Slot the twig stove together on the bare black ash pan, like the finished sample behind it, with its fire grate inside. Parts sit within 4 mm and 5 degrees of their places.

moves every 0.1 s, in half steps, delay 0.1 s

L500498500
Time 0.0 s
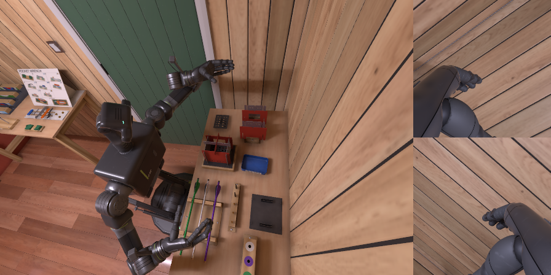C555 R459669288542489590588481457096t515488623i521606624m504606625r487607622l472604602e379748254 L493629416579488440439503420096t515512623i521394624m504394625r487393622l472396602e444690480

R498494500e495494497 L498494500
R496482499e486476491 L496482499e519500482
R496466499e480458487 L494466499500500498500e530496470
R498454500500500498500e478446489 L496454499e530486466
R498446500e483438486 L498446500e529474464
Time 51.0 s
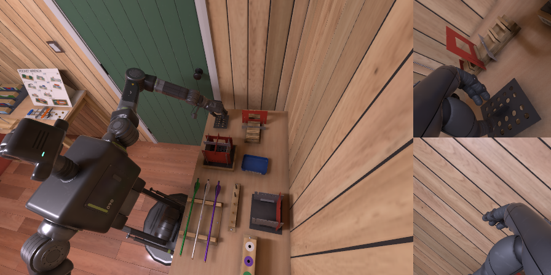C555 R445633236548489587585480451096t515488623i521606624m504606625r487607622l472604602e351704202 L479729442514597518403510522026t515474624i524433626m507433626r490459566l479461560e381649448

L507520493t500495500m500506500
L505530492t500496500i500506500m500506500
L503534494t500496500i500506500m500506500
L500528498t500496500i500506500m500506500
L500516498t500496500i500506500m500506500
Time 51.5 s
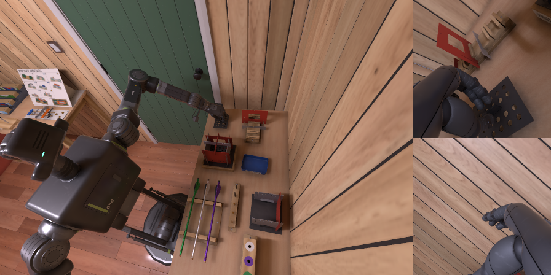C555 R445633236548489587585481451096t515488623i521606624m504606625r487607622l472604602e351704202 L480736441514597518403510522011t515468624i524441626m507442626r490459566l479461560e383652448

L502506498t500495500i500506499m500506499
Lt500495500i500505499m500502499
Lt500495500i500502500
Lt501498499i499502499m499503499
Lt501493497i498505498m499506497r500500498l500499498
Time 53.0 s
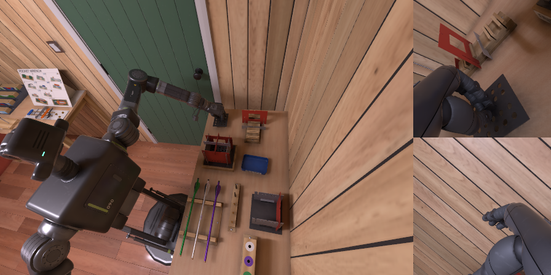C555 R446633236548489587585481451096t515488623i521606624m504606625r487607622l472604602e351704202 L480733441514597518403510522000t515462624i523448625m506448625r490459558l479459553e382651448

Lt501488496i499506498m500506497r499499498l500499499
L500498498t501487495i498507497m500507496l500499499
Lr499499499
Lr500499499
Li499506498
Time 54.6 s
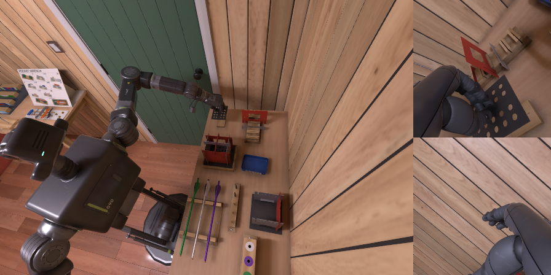C555 R445633236548489587585481451096t515488623i521606624m504606625r487607622l472604602e351704202 L480713440514597518403510522000t514462624i524449625m506449625r490457556l478458551e377646448

L535432403492500501500
L540450389492500501500
L542462381492500503500
L543470379492500503500
L543476379492500501500
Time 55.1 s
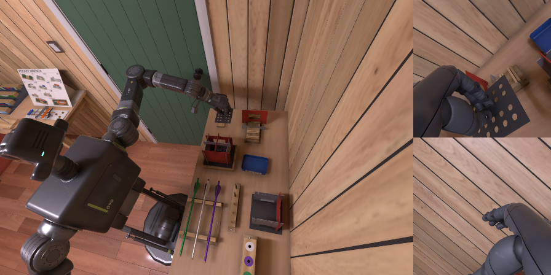C555 R446633236548489587585481451096t515488623i521606624m504606625r487607622l472604602e351704202 L489697416513598512403510521000t514462624i524449625m506449625r490457556l478458551e388646449

L541480377490500501500
L541484377490500501500
L541486377492500501500
L543490373492500501500
L543492377492500501500
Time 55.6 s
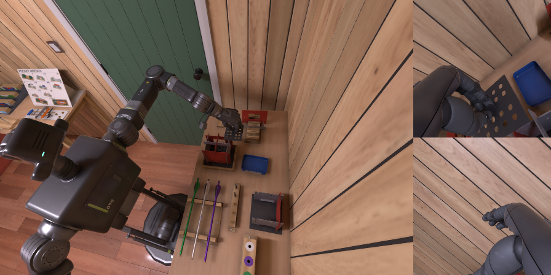C555 R446633236548489587585481451096t515488623i521606624m504606625r487607622l472604602e351704202 L500692385511599504403510520000t514462624i524449625m506449625r490457556l478458551e415648444

L541496377490500501500e604504439
L541496375490500501500e601500428
L541498375490500501500e593500424
L541502377490500501500
L539506379492500499500
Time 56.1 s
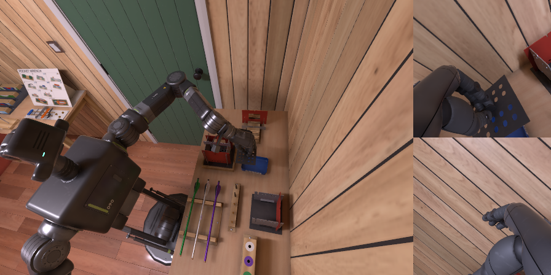C555 R446634236548489587585481451096t515488623i521606624m504606625r487607622l472604602e351704202 L511692352510599495402510519000t514462624i524449625m506449625r490457556l478458551e442649427

L539508379492500499500
L539512379490500501500
L538516381490500501500e555510400
L536522389490500499500i498506497m499506497e545512404
L533528400492500499500e534516411
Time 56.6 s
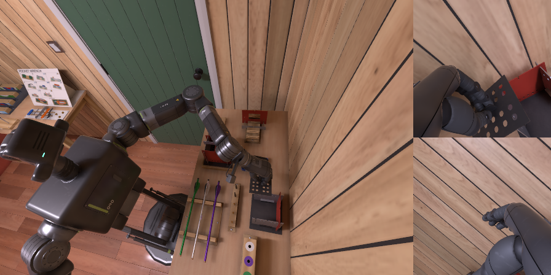C555 R446634235548489587585481451096t515488623i521606624m504606625r487607622l472604602e351704202 L522695321508599488402510518000t514462624i524449625m506449625r490457556l478458551e460652403

L522536432494500499500
L513538463
L505526488
hold
hold
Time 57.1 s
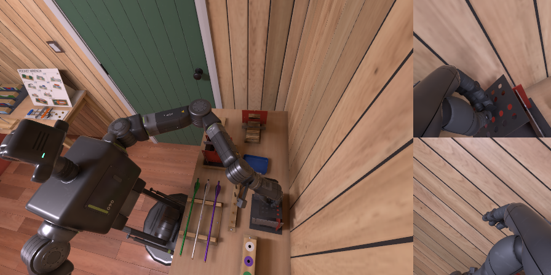C555 R446634235548489587585481451096t515488623i521606624m504606625r487607622l472604602e351704202 L528704304508598484402511518000t514462624i523448625m506448625r490457556l478458551e465656388

hold
hold
hold
L498496504
L495496506
hold
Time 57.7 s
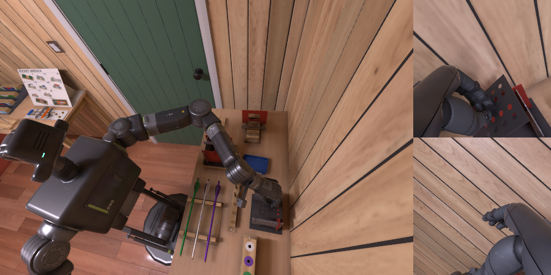C555 R446634235548489587585481451096t515488623i521606624m504606625r487607622l472604602e351704202 L528704304508598483402511518000t514462624i523448625m506448625r490457556l478458551e465657388

hold
hold
L490500501500500502500
L482504500500500504500
L486504501500500504500
L494506501
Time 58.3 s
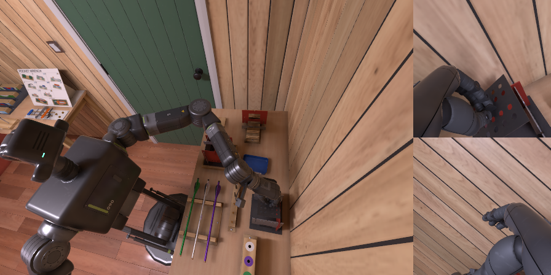C555 R446634235548489587585481451096t515488623i521606624m504606625r487607622l472604602e351704202 L526705304507598483402510518000t514462624i523448625m506448625r490457556l478458551e465657389

L498516502
L500528502
L500536504
L499538506
L498540504504502498500
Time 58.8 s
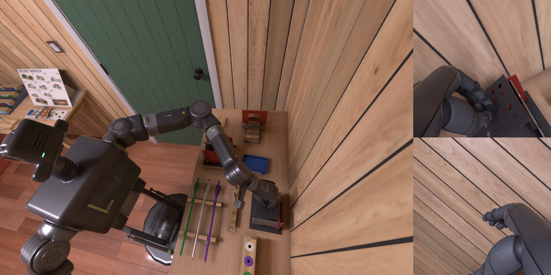C555 R446634235548489587585481451096t515488623i521606624m504606625r487607622l472604602e351704202 L526711305506598483402509518000t514462624i523448625m506448625r490457556l478458551e465660389

L496542498512500497500e504508480
L497544492525500494500
L497544488535500491500
L499546486539500491500
L499546486537500491500
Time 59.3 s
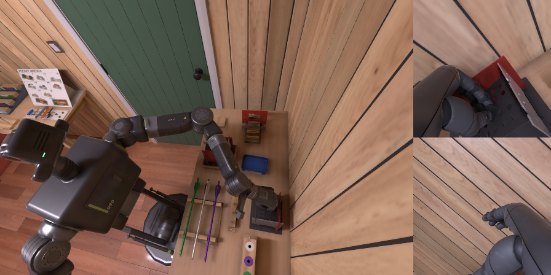C555 R446634235548489587585481451096t515488623i521606624m504606625r487607622l472604602e351704202 L526723304509600499402509520000t514462624i523448625m506448625r490457556l478458551e466663381

L503540492525500494500
L504530498
L504518502
L502508502
L500502502
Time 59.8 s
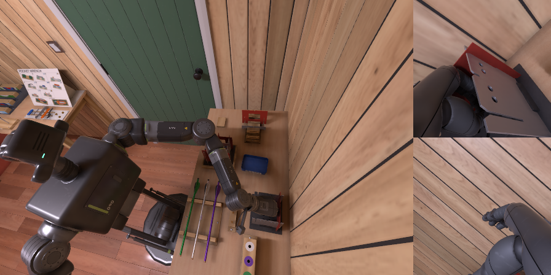C555 R446634235548489587585481451096t515488623i521606624m504606625r487607622l472604602e351704202 L527733303513598517403509521000t514462624i523448625m506448625r490457556l478458551e466667371

L498502502
hold
hold
hold
Lt500493498i499503499m500503499
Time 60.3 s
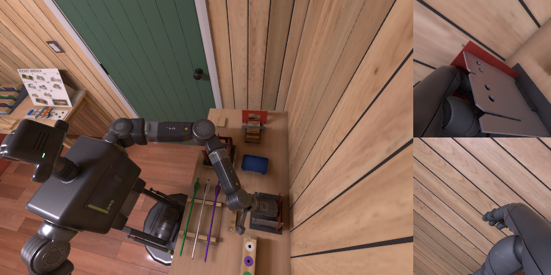C555 R446634235548489587585481451096t515488623i521606624m504606625r487607622l472604602e351704202 L527733303513598517403509521000t514462624i523448625m506448625r490457556l478458551e466667371

L500496502t500501500i500501500m500501500
Li500499500m500499500
L498496502t500501500i500498500m500498500
L498494502t500501500i500497500m500497500
L500490502t500502500i500497500m500497500
L500466502t500508500i500490500m500489500r500501504l501502502e504480504
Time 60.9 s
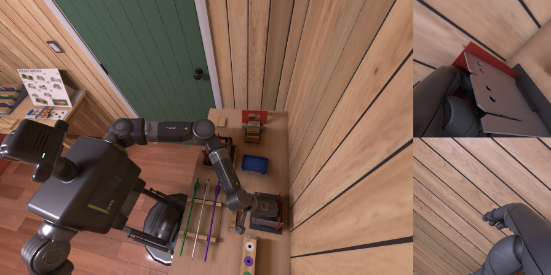C555 R446634235548489587585481451096t515488623i521606624m504606625r487607622l472604602e351704202 L527733303513598517403509521004t514464624i523446625m506446625r490457556l478458551e466667371

L500438502t501510500i500488500m500484499l500501502e507464509
L500408504t501507500m500482499r500502507l501502506e509452513
L501396512500496500500m500486500l500500504e506450519
L503398540498486498500m500491500r500499503l500501502e503450534
L502414572494476497500m500497501r500500502l500500502
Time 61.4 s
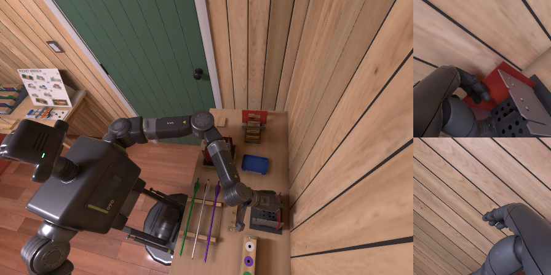C555 R446634235548489587585481451096t515488623i521606624m504606625r487607622l472604602e351704202 L527714304513598517402510519028t515473624i523433625m506428624r490459563l478460556e468658374

L501434600492468495500m500504501r500500502
L502448619491462493500m500507501r500501502
L501462627491458493500l500500501e479488582
L501472627490458495500l500500501e475488578
L503478625490458495500r500500501e471490576
